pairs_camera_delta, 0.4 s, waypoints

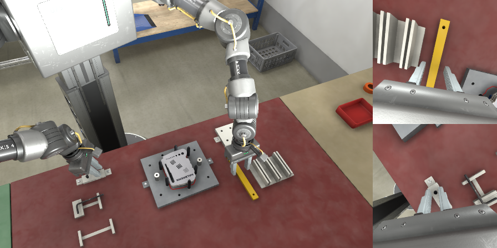R -315 165 974, 29 57 77, 4 79 -61, 18. L 195 162 993, 7 75 66, -91 31 -26, 46. Camera 911, 2 -61 -79

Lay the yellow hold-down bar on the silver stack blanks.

R: position x=-1 y=+3 z=+3 rotation rx=+0.0 ry=-0.1 rz=-0.1 grip=-18 | L: position x=+6 y=+21 z=+5 rotation rx=-0.1 ry=+0.1 rz=-0.1
